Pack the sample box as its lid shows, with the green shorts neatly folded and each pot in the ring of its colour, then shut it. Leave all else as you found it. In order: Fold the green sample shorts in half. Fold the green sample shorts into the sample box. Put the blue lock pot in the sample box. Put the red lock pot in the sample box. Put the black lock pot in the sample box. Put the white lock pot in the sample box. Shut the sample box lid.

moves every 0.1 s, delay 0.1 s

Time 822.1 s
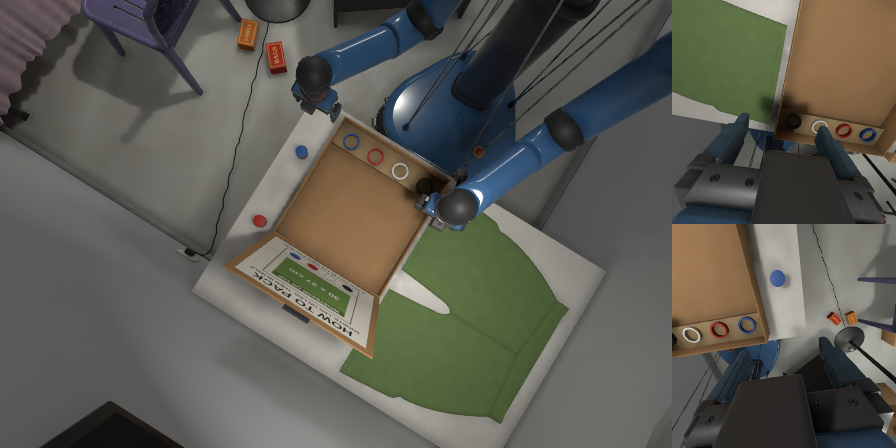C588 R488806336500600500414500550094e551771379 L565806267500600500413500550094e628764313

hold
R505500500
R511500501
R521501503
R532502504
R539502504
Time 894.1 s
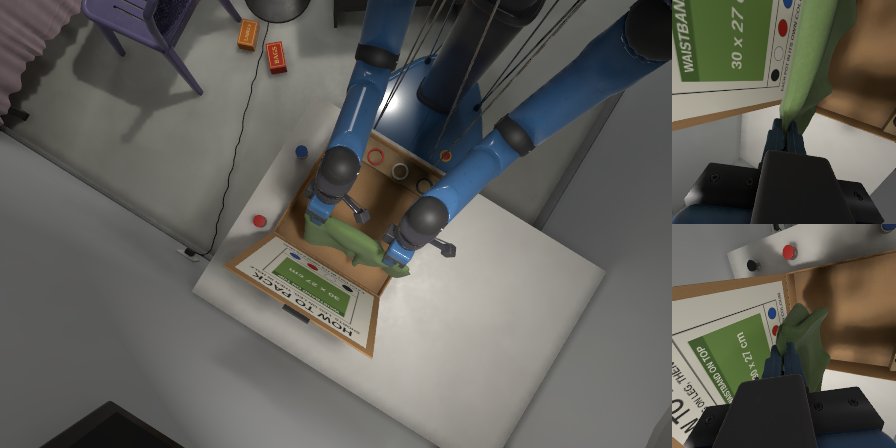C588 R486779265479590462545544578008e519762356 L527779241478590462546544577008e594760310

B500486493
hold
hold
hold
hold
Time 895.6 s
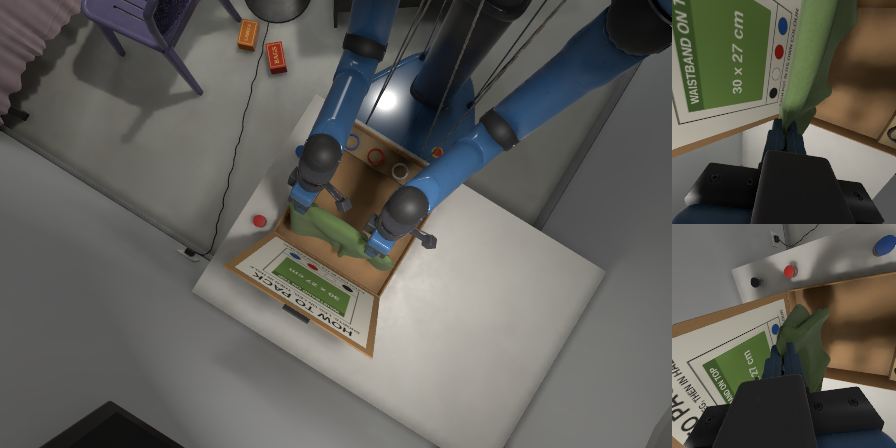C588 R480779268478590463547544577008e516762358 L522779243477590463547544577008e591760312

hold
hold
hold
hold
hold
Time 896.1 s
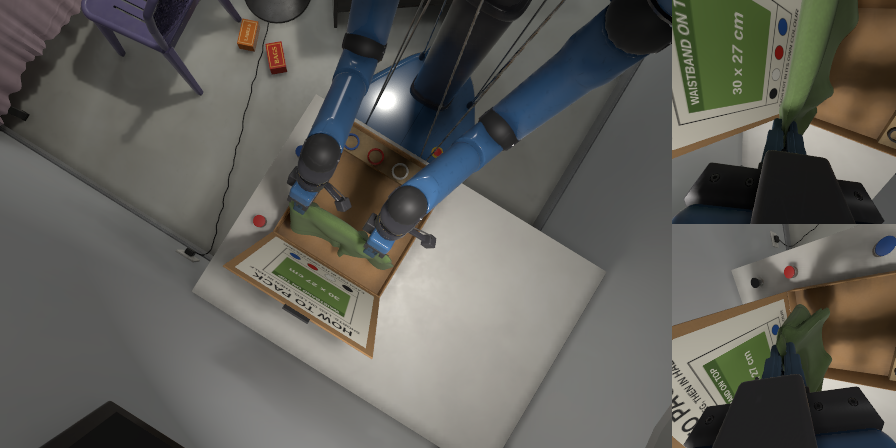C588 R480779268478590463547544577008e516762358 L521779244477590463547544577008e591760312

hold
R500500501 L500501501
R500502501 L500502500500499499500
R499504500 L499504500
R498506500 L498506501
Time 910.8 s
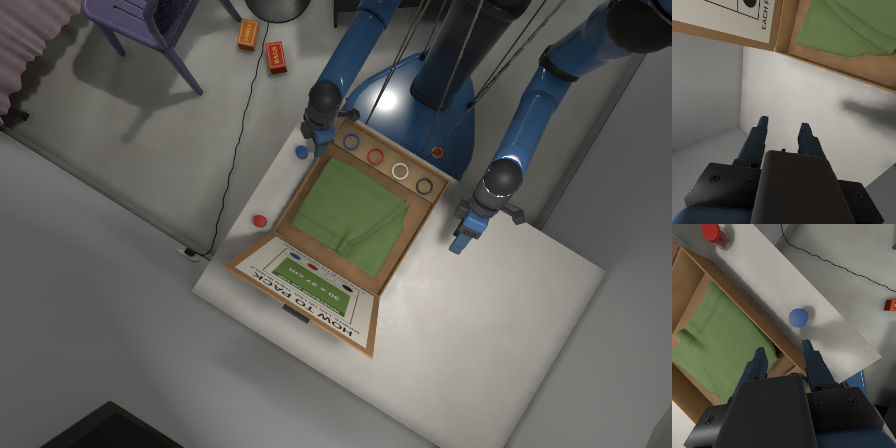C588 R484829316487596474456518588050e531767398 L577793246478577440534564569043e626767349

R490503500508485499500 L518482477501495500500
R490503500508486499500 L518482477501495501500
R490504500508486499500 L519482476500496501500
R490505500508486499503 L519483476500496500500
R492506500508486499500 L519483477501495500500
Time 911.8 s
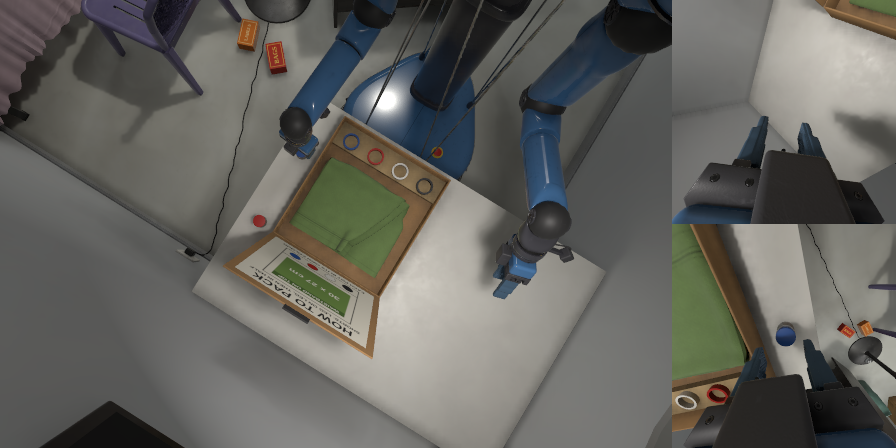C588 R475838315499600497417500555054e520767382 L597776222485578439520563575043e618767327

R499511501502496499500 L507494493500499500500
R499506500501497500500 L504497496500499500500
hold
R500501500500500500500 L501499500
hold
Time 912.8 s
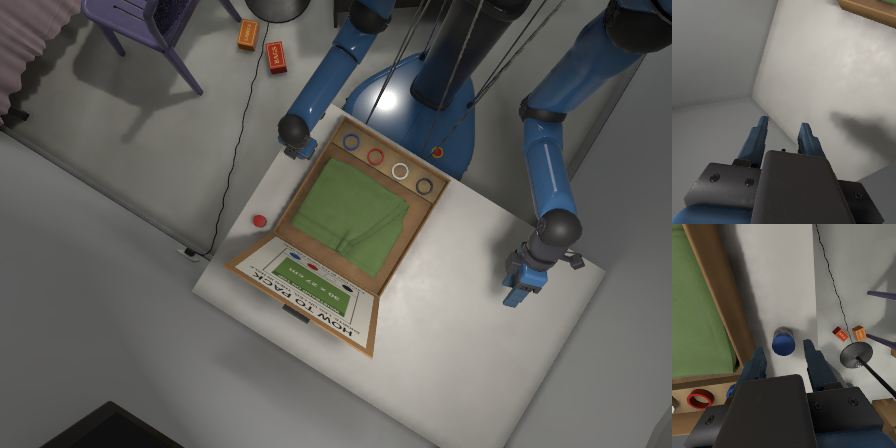C588 R475845316500600500413500550054e519767380 L600773220486578439519563575043e617767324

R500515500 L500500500
R500514500
R500512500
R500509500
R500505501
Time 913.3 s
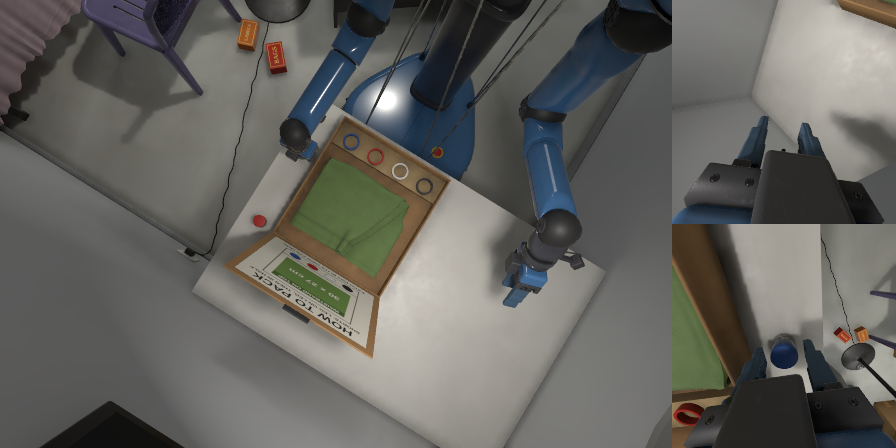C588 R475852315500600500413500550054e518767378 L600774220486578439519563575043e617767324

hold
hold
hold
R500500500501500499497
hold
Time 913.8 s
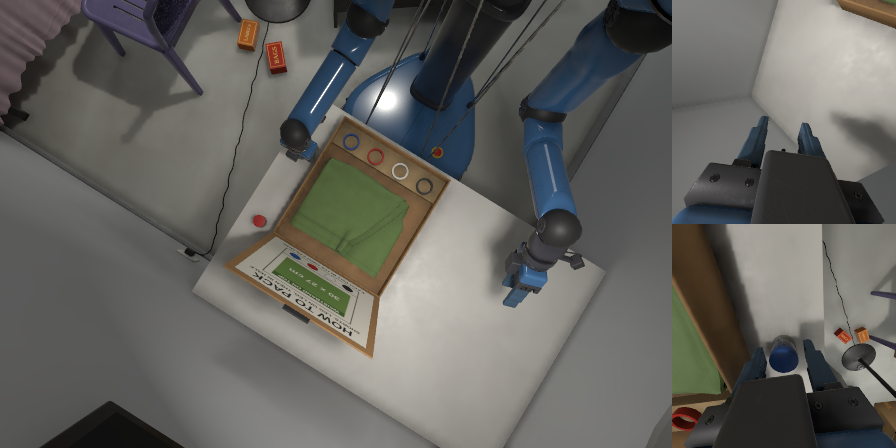C588 R475853316500600500413500550054e517767377 L600773220486578439519563575043e617767324

R500499500500500500500
R500499500
hold
R500500500500500500497
hold
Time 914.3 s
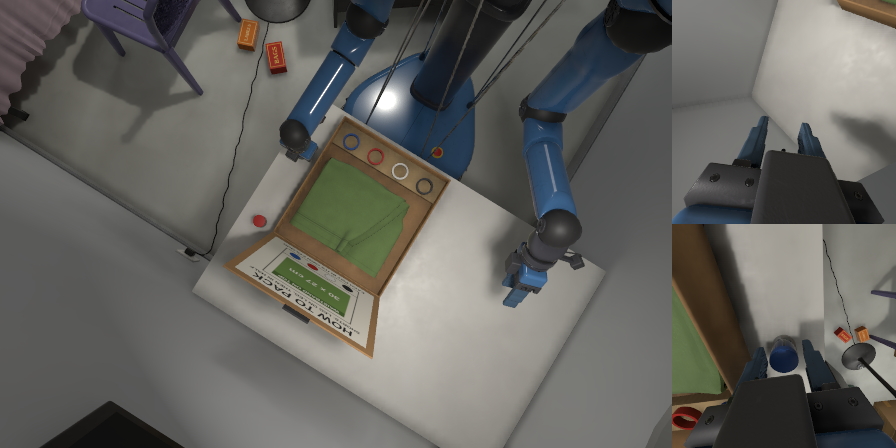C588 R475853316500600500413500550048e517767377 L600773220486578439519563575043e617767324

R500500500500500500497
hold
R500499500500500500497
hold
R500500500500500500497
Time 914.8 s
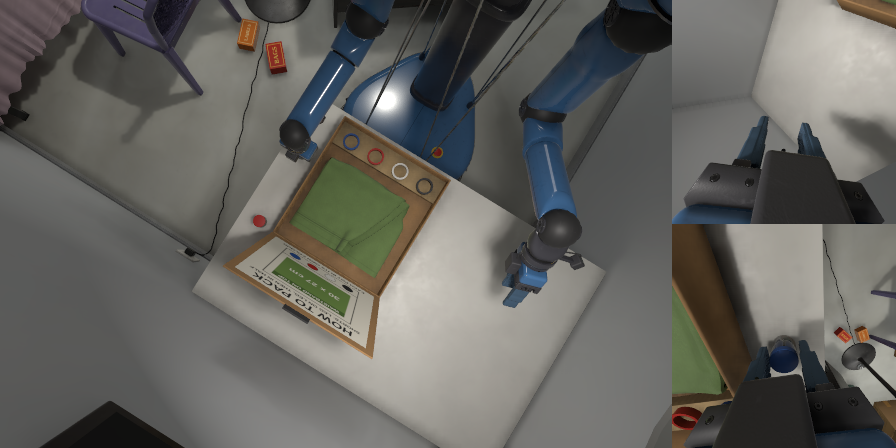C588 R475853315500600500413500550042e517767377 L600774219486578439519563575043e617767324

hold
R500500500500500500497
hold
R500499500500500500497
hold
R500500500500500500497
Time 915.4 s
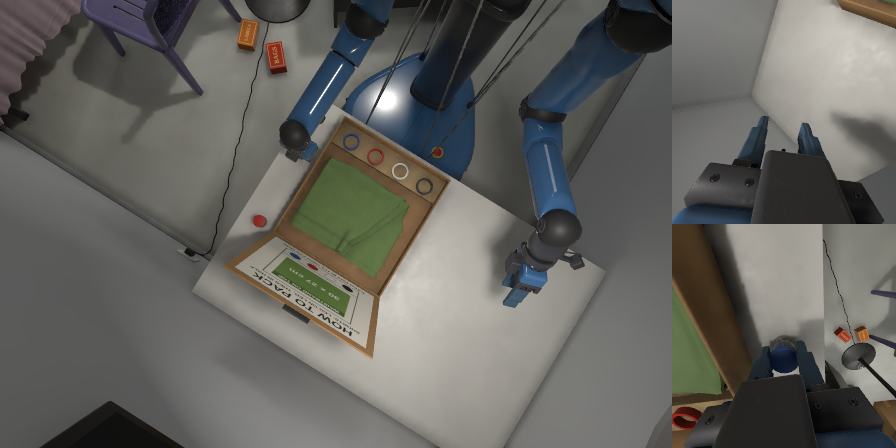C588 R475853315500600500413500550035e517767377 L600774219486578439519563575043e617767324

R501500500500500500497
R500500500500500500497
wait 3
R500496500500500500497
R500492500
R501486501
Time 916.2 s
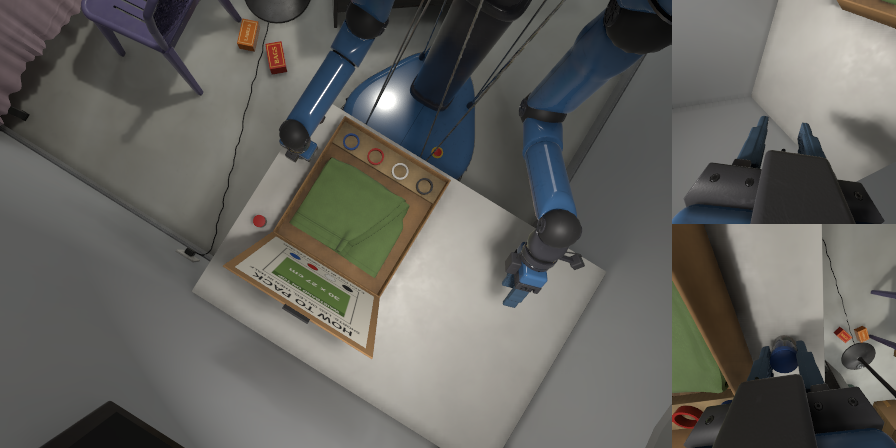C588 R475851315500600500413500550035e517767378 L600774219486578439519563575043e617767324

R501480501
R500474500
R501471500
R506470501
R513471503
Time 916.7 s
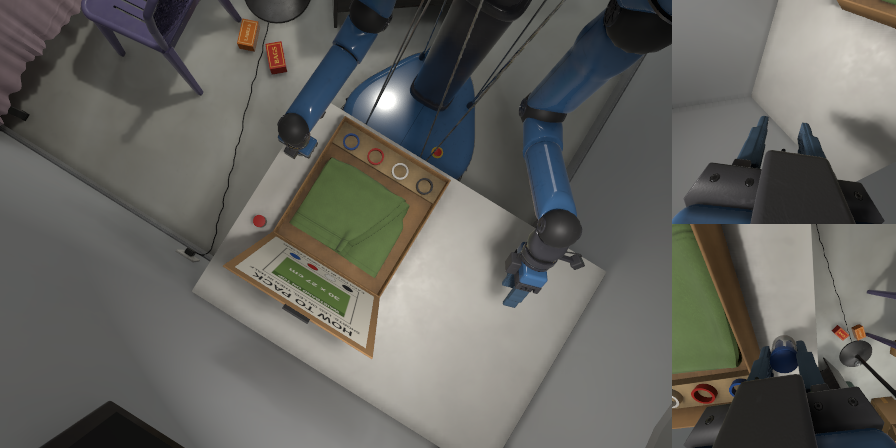C588 R476837316500600500413500550035e520767381 L600774219486578439519563575043e617767324

R519479504
R524490505500500500500
R528497505
R532500507
R535501508
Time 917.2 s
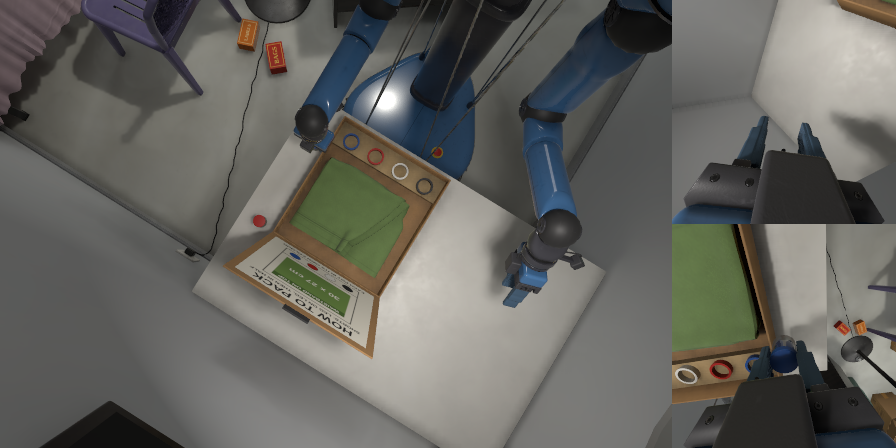C588 R490831319500600500413500550035e526768390 L600774219486578439519563575043e617767324

R536501507
R533501506
R530501506
R524505505
R518511504
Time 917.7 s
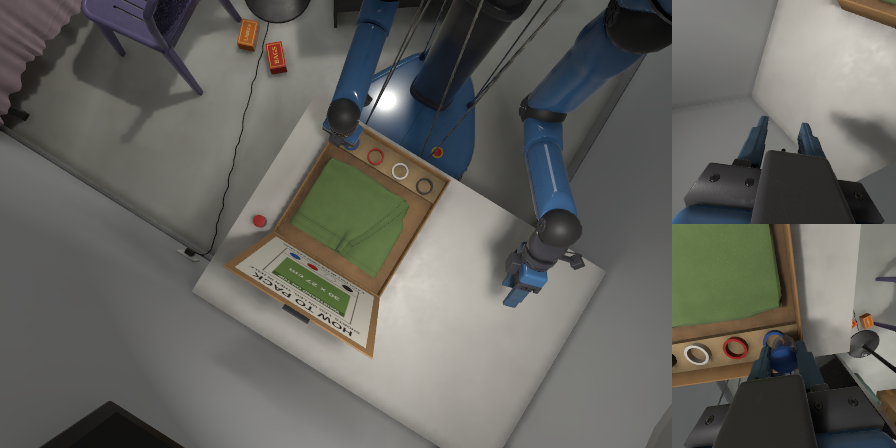C588 R506832322500600500413500550035e528767398 L600773220486578439519563575043e617767324

R513518502
R509521502
R505517501
R503511501
R501505500
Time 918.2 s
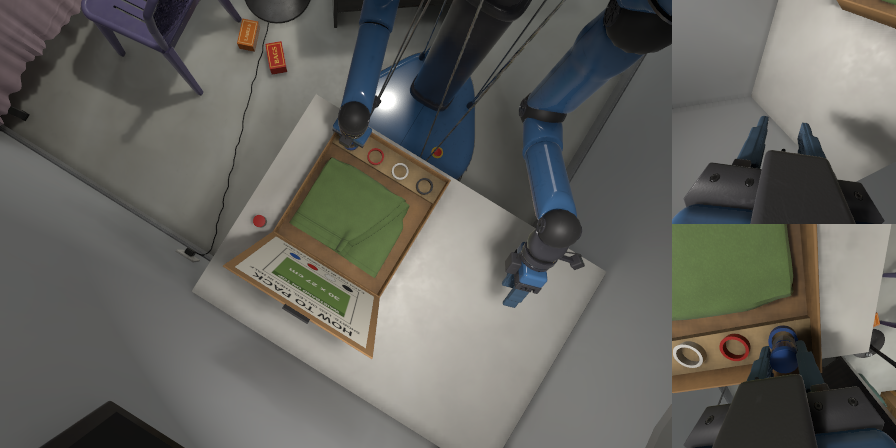C588 R511841323500600500413500550035e528767400 L600774219486578439519563575043e617767324

hold
hold
hold
R500501500
R501503500
R501503500
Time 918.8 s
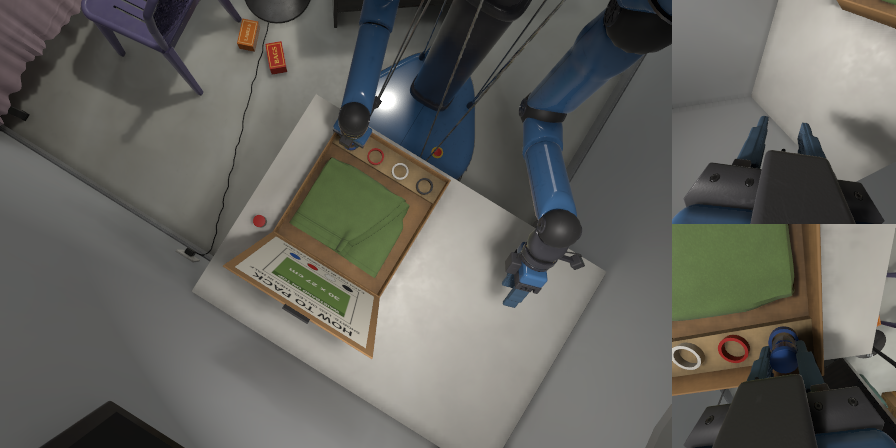C588 R511843323500600500413500550035e528767400 L600774220486578439519563575043e617767324

R500503500
R500503500
R500503500
R500503500
R500503500
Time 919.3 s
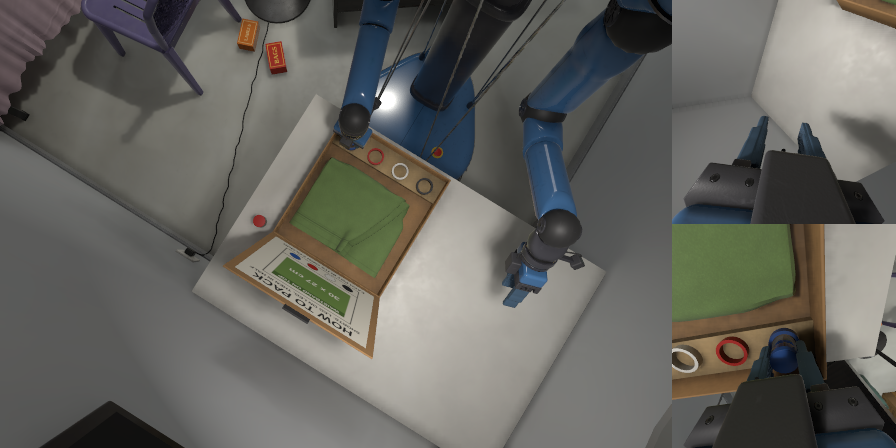C588 R512844323500600500413500550035e528767399 L600774220486578439519563575043e617767324

R500503500
R500504500
R500504500
R500503500
R500503500
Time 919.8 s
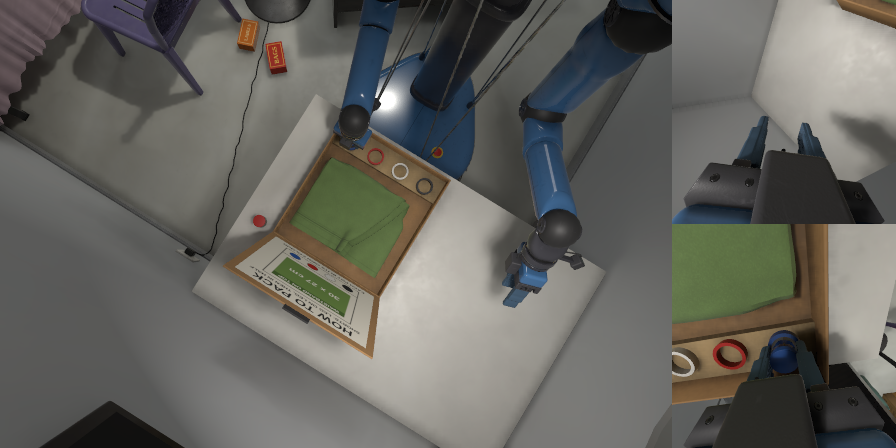C588 R511847323500600500413500550035e528767399 L600774220486578439519563575043e617767324

R500503500
R500500500
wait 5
R500500500500500500513
hold
hold
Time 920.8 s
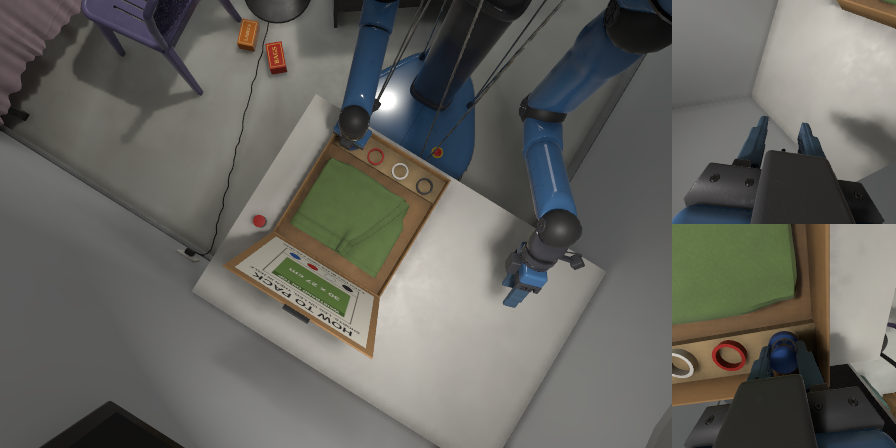C588 R511847323500600500413500550035e528767398 L600774220486578439519563575043e617767324

hold
hold
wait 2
R500499501
hold
hold
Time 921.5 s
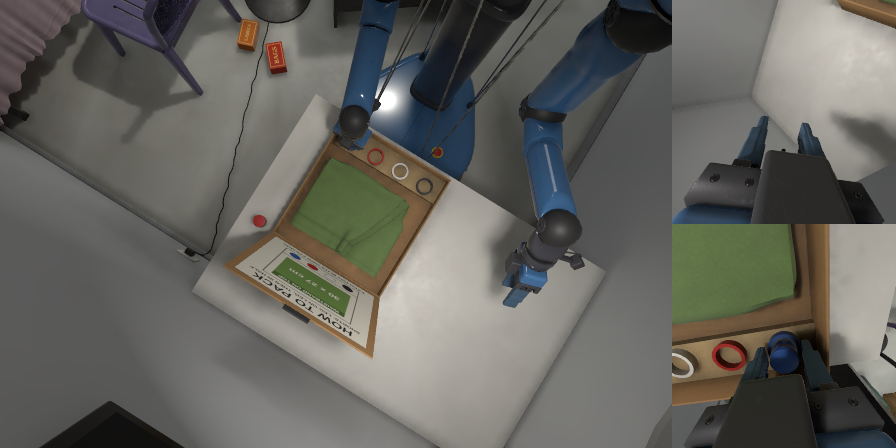C588 R511847323500600500413500550048e528767399 L600774219486578439519563575043e617767324

hold
R500496499
R500492499
R500484500
R500477500
R498471498498500501500
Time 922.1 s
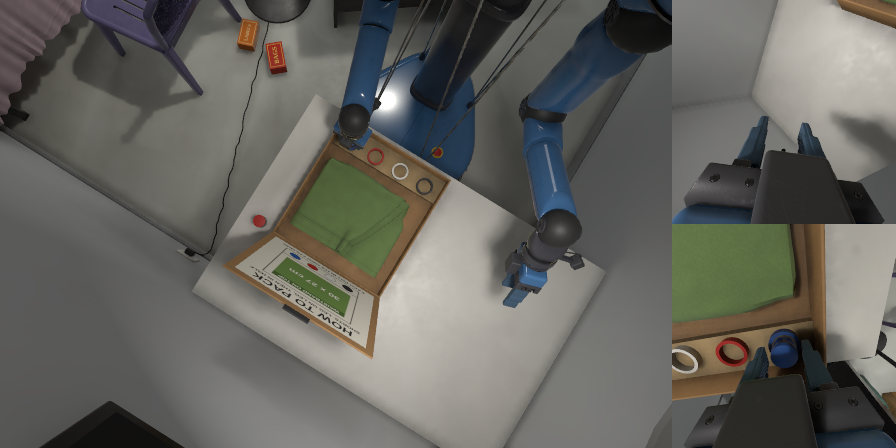C588 R511842323500600500413500550048e528767400 L600774219486578439519563575043e617767324

R493467496497500502500
R482466490496499503500
R471467483494498504503
R466469480494499504500
R466472479494499504500
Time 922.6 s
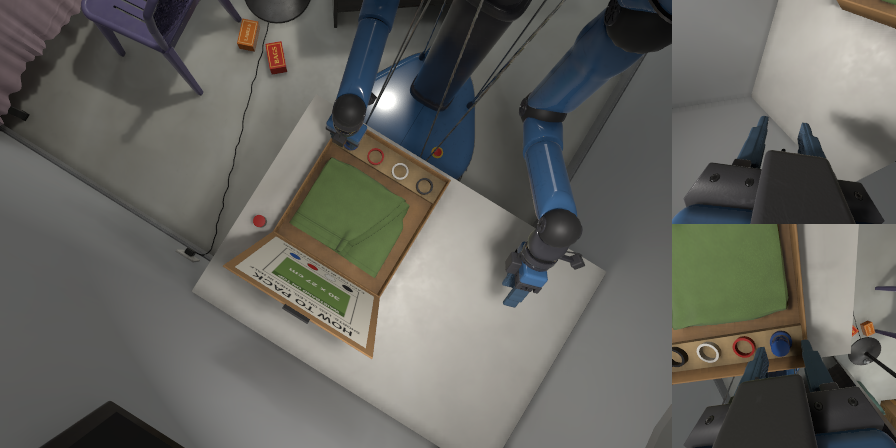C588 R502824318495600491413500549048e529767398 L600773220486578439519563575043e617767324

R466473479493498504500
R465474480493498504504
R465475480494499504500
R464476478494499504500
R464477477493498504500
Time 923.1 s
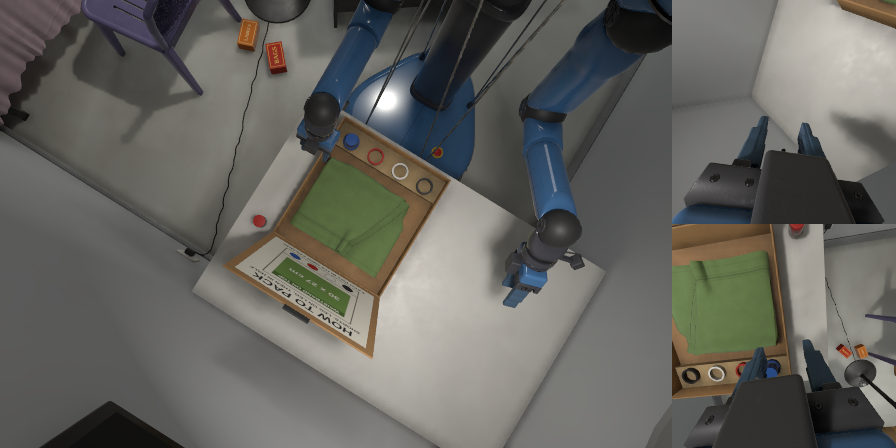C588 R483809306489597479411500546052e524768386 L600773220486578439519563575043e617767324

R465477476493498504500
R467477474494498504500
R469478472494498503503
R471478471494499503500
R473478471494499503500
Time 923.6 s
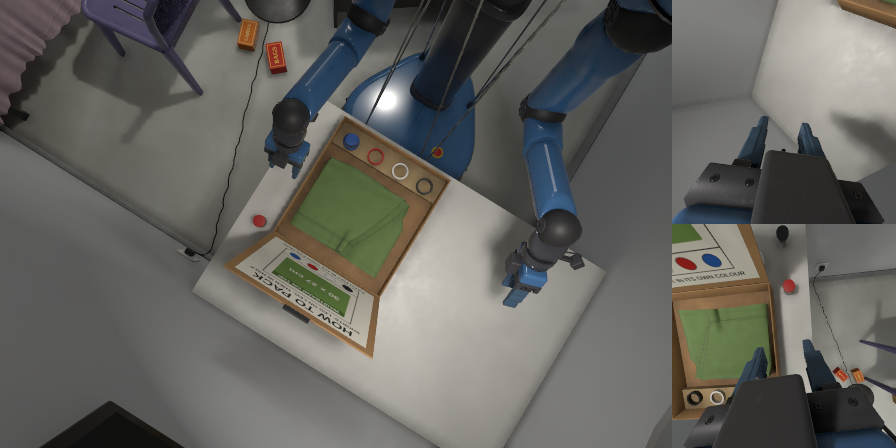C588 R465797291485593467410500543052e515766373 L600774219486578439519563575043e617767324

R474478469494499503500
R474478468494499503500
R475479469494498503500
R477481470494498503500
R481485474495499502500
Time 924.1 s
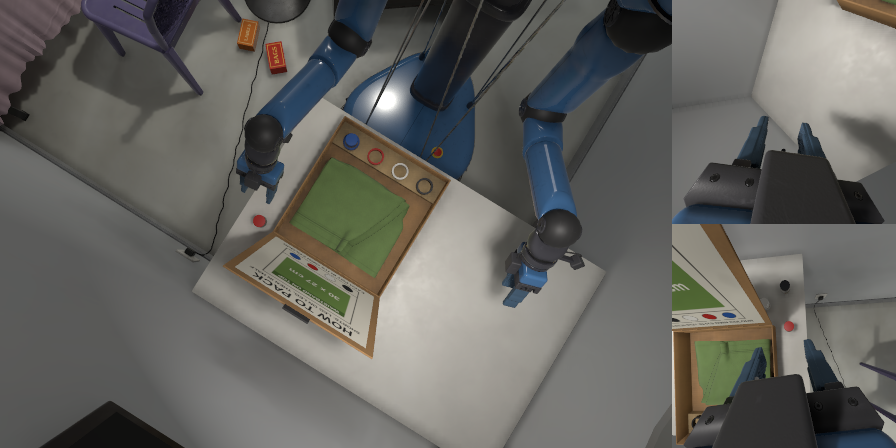C588 R452787275481589457409500541055e506761362 L600774219486578439519563575043e617767324

R486488480497500502500
R491491486498500502500
R495494491
R498498497499500500500
hold
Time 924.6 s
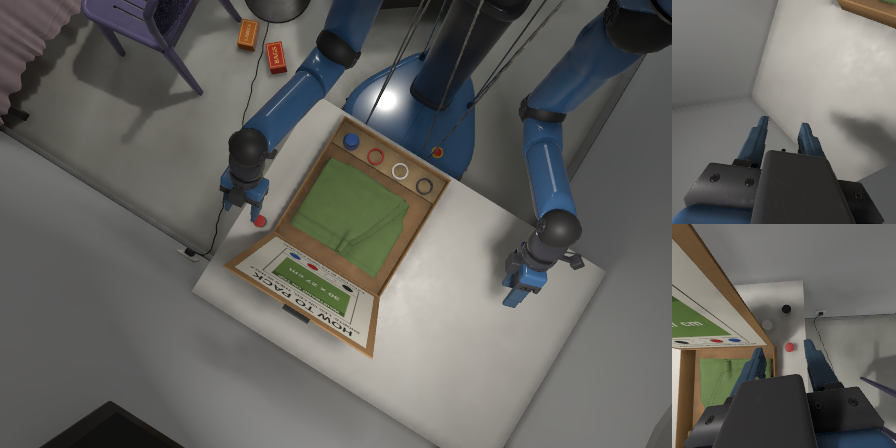C588 R445781265479586453408500540055e501757355 L600774219486578439519563575043e617767324

hold
hold
R500501500 L500501500
R500504500e500505500 L500504500e500504500
R501509500e500510500 L500509500e500510500
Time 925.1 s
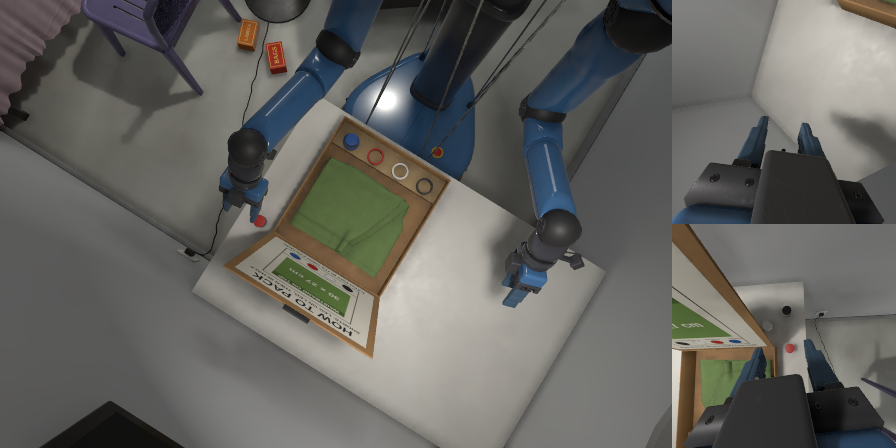C588 R445781265479585452408500540055e501757355 L600774219486578439519563575043e617767324

R501513500e500515500 L500513500e500515500
R500517500e500518500 L500517500e500518500
R500522500e500520501 L500522500e500520501
R500526500e501521502 L500526500e500521503
R500523500e501521501 L500523500e500521502
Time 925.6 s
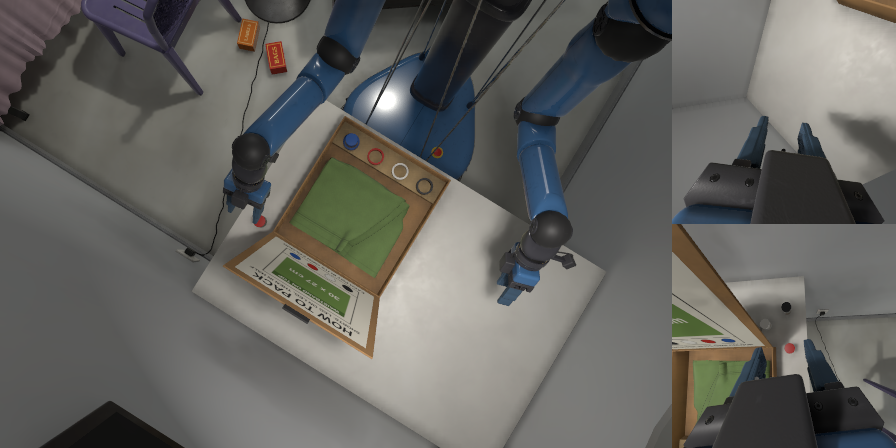C588 R445793265479585452408500540055e501768355 L600785219486578439519563575043e618778325

R500521501e500521501 L500521501e500521501
R500520501e500521500 L500520501e500521500
R500520500e500521500 L500520500e500521500
R500520500e500521500 L500520500e500521500
R500521500e500521500 L500521500e500521500
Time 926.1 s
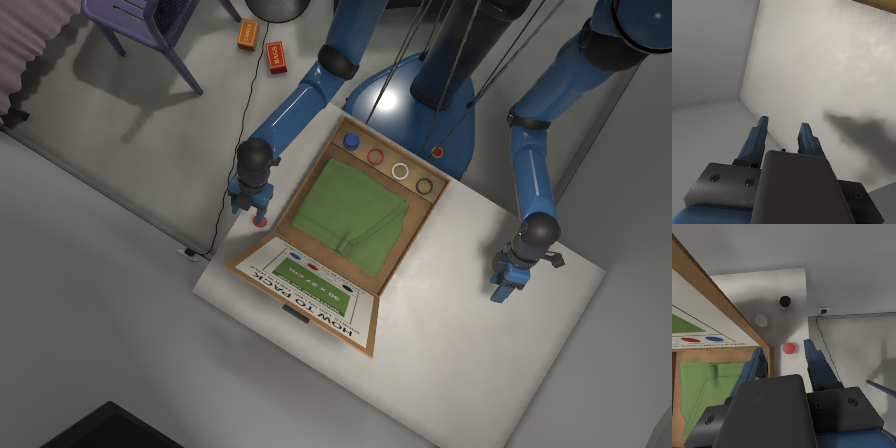C588 R445804265479585452408500540055e501779355 L600797219486578439519563575043e618789325

R500520500e500521500 L501520500e500521500
R500520500e500521500 L501520500e500521500
R500521500e500521500 L500521500e500521500
R500520500e500521500 L500520500e500521500
R500520500e500521500 L500520501e500521500
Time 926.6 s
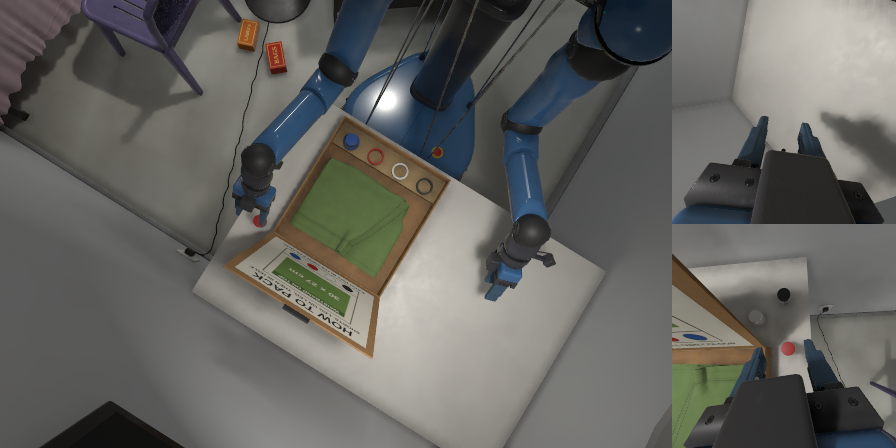C588 R445816265479585452408500540055e501791355 L600809219486578439519563575043e618801325

R500520500e500521500 L500520500e500521500
R500520501e500521501 L500521500e500521500
R500520501e500521500 L500520500e500520500
R500519500e500520500 L500519501e500520500
R500520500e500520500 L500519500e500520500
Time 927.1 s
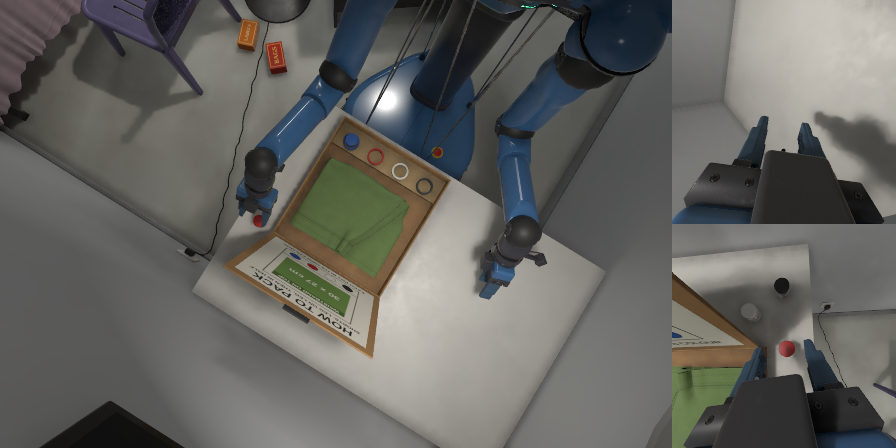C588 R445827265479585452408500540055e501802355 L600820220486578439519563575043e618812325

R500520500e500520500 L500520500e500520500
R501520500e500520500 L500520500e500520500
R500519500e500520500 L500519500e500520500
R500518500e500520500 L500518500e500520499
R500515500e499520499 L500515500e500520498
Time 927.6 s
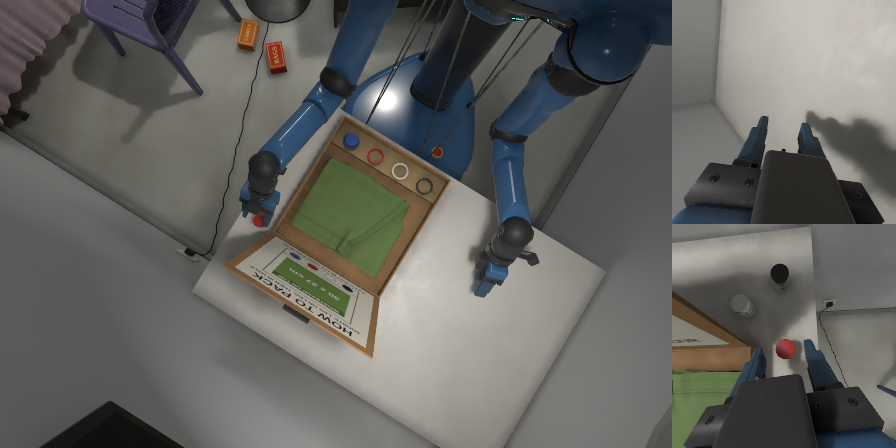C588 R445838265479585452408500540055e501813355 L600831219486578439519563575043e618823325

R500511500e499517499 L500511500e500517497
R500506500e500509500 L500506500e500510498
hold
hold
hold
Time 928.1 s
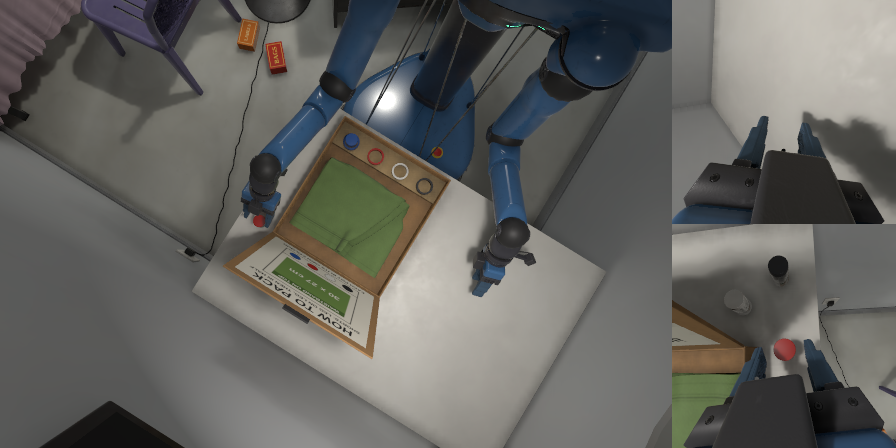C588 R445841265479585452408500540055e501818355 L600834219486578438519563575043e617828324

hold
hold
R500504499
R499508498
R499512497
R499514497500499500500
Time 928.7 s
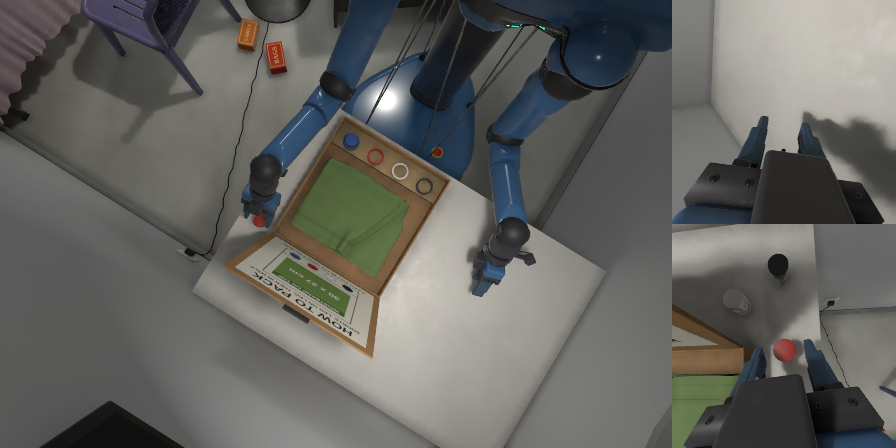C588 R445844264479585452408500540055e501818355 L600834219486578439519563575043e617828324

R498515497
R498515497
R499513497
R500509497
R500504499
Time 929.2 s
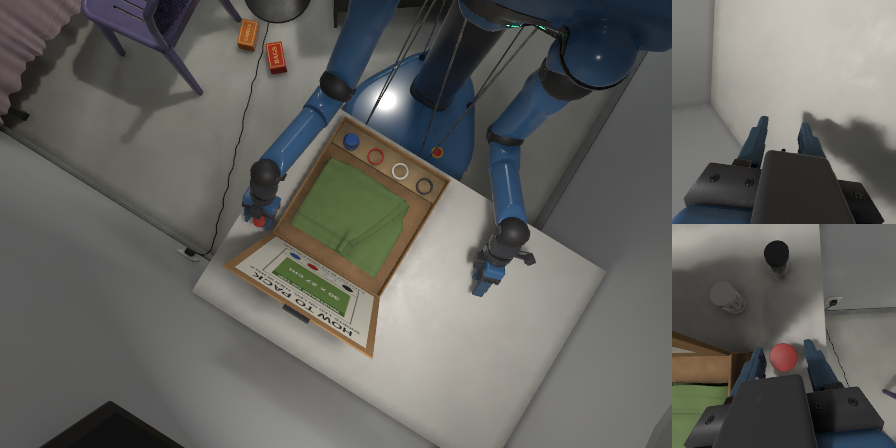C588 R444851263480585452408500539055e501818355 L600834219486578439519563575043e617828324

R500501500
hold
hold
R500500500500500500497
hold
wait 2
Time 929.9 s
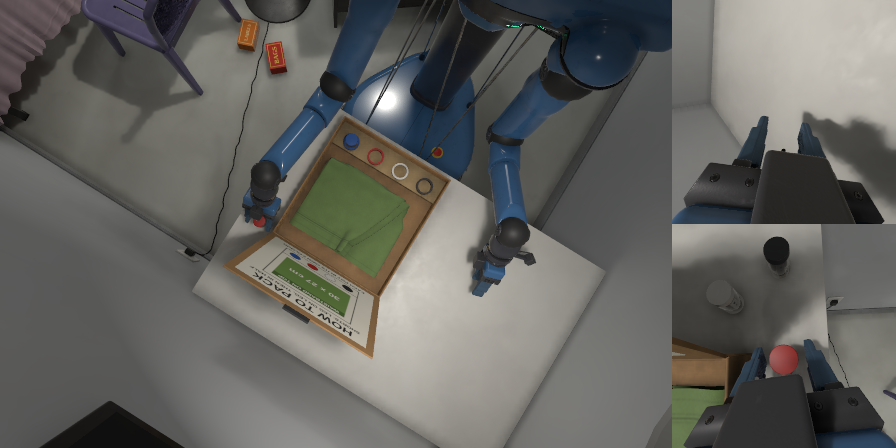C588 R444852262480585452408500539052e501818354 L600834219486578439519563575043e617828324

R500500500500500500497
hold
R500499500500500500497
hold
R500500500500500500497
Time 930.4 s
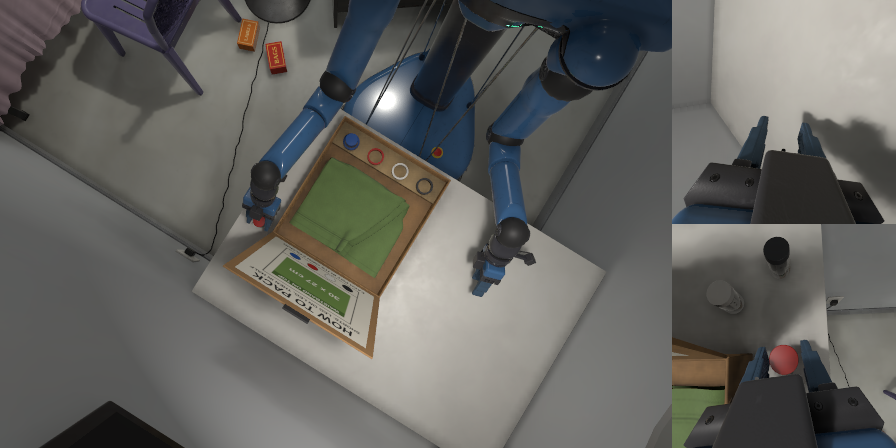C588 R444852262480585452408500539046e501818354 L600834219486578439519563575043e617828324

hold
R500500501500500500497
hold
R500500500500500500497
hold
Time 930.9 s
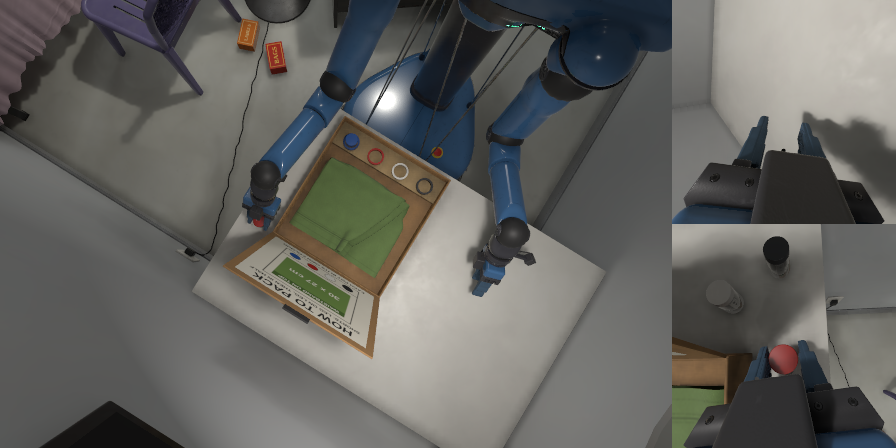C588 R444852262480585452408500539037e501818354 L600834219486578439519563575043e617828324

R500499500500500500497
hold
R500499500500500500497
R500500500
R500500500500500500497
R500500500500500500497
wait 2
R500497500500500500497
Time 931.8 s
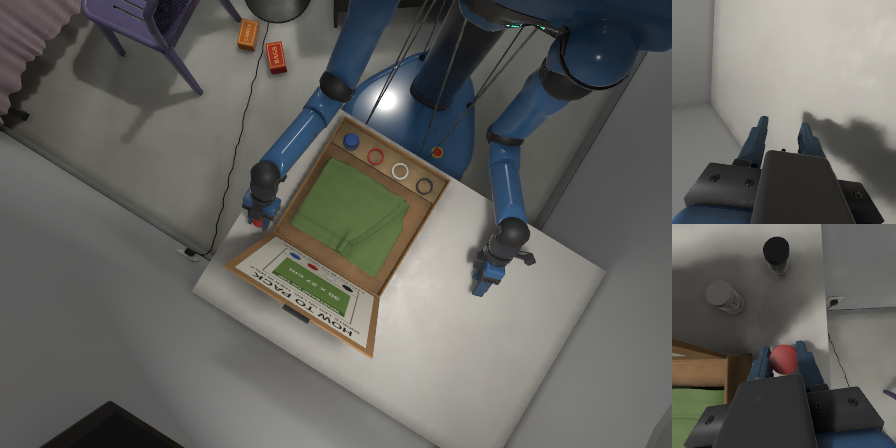C588 R444852262480585452408500539035e501817354 L600834219486578439519563575043e617828324

R500494500
R500489500
R500484501
R500479501
R501474501
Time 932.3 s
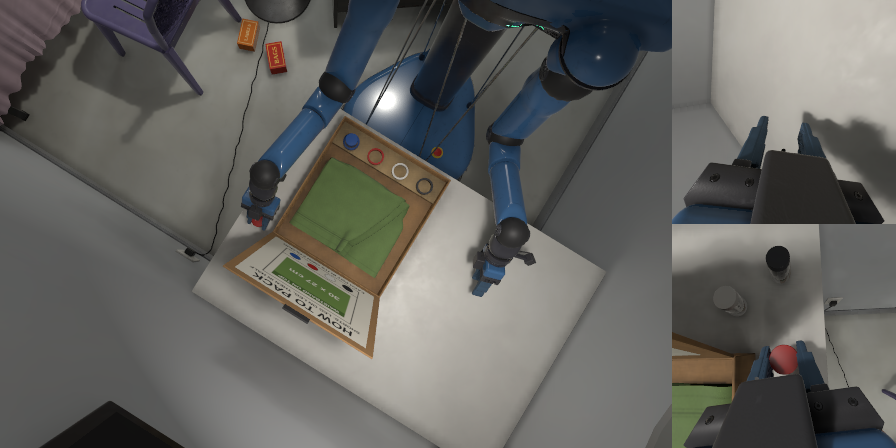C588 R444847262480585452408500539035e500817353 L600834219486578439519563575043e617828324

R504469502
R508467504
R515474508
R522484512
R526493514
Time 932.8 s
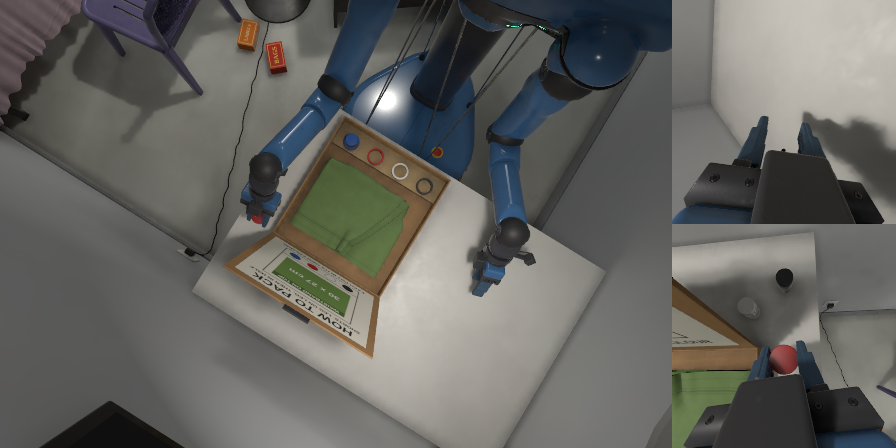C588 R448832264480585452408500539035e500816352 L600834219486578439519563575043e617828324

R529498515
R531500517
R533501519500500500500
R535500519
R537500520
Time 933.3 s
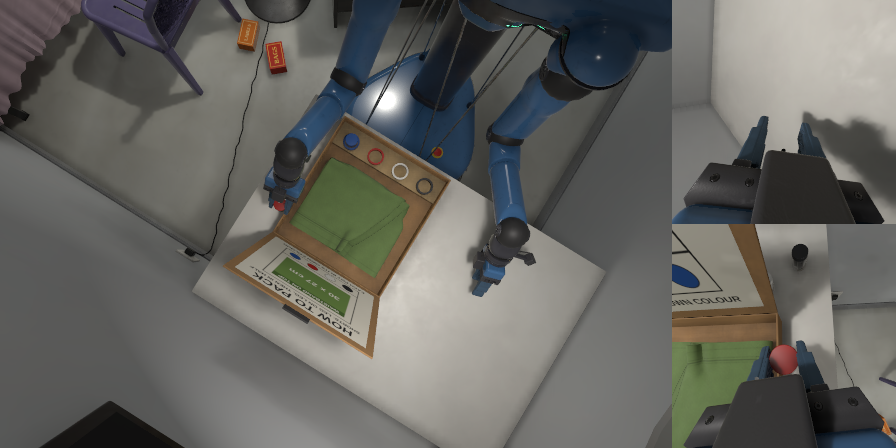C588 R464831274479585452408500539035e510822361 L600834219486578439519563575043e617828324

R538501521
R539501522
R540500522
R541500522
R540501522
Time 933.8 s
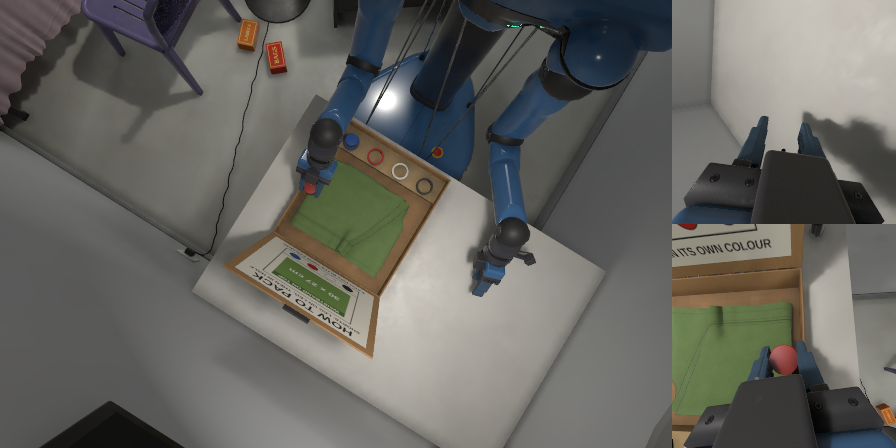C588 R487831287479585452408500539035e522828378 L600834219486578439519563575043e617828324

R539501521
R538500521
R537500521
R535501519
R533501518500500500500
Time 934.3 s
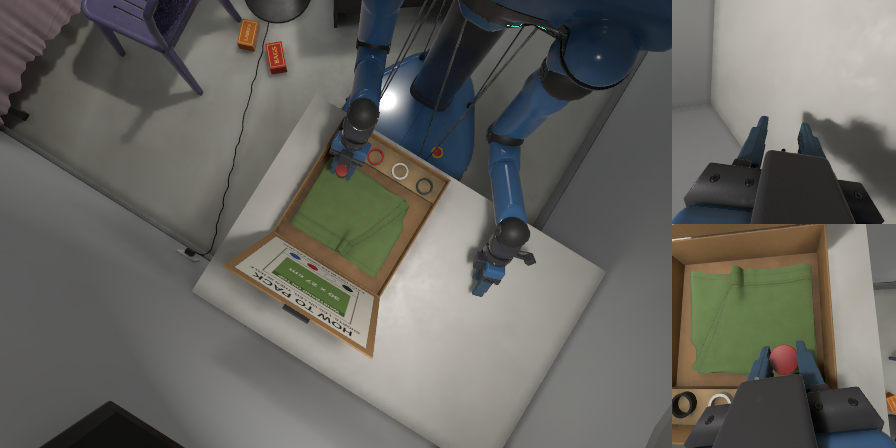C588 R508831299479585452408500539035e526828392 L600834219486578439519563575043e617828324

R531501517
R528500515
R524500513
R520503512
R516510509
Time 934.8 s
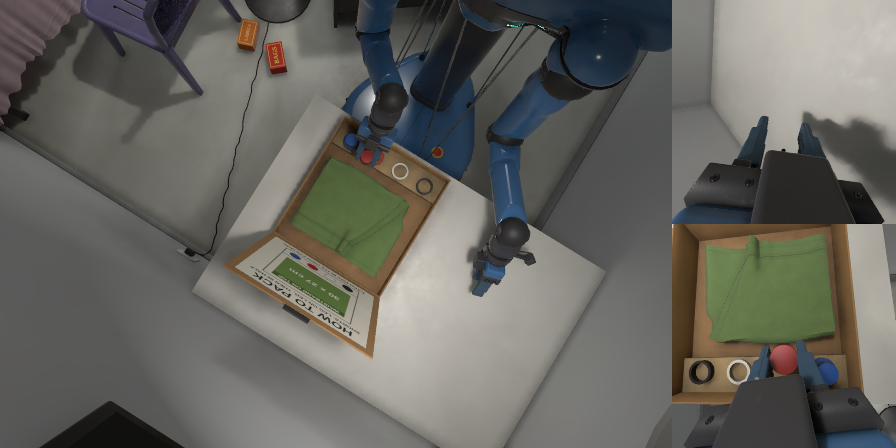C588 R522831307479585452408500539035e525828399 L600834219486578439519563575043e617828324

R512516506
R508519504
R506519504
R504513502
R502508501
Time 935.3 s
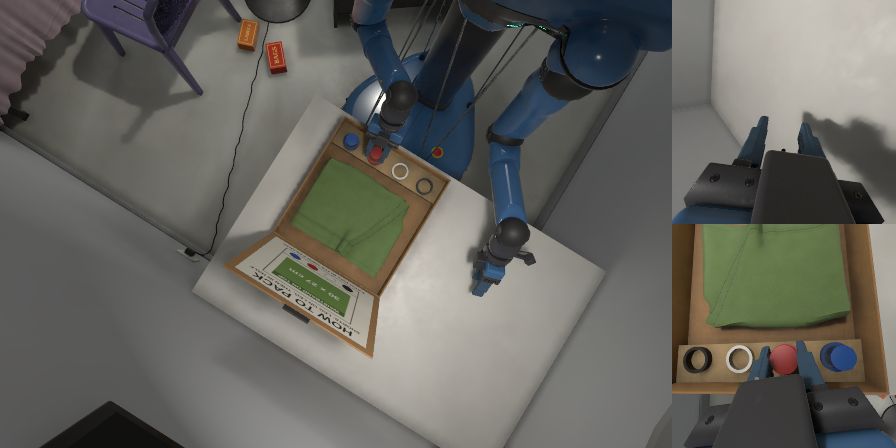C588 R528840311479585452408500539035e521827407 L600834219486578439519563575043e617828324

hold
hold
hold
R500500500
R500502500
R500503500
